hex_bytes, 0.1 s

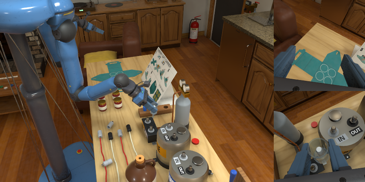R 55 772 992, 71 70 -7, -11 1 -99, 37. L -331 657 1855, 65 57 50, 60 0 -80, 94. Base. Camera 1051, -3 56 83, 100 5 0

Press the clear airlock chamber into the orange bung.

80991E7A979081886CA49800800800800800800000800800800
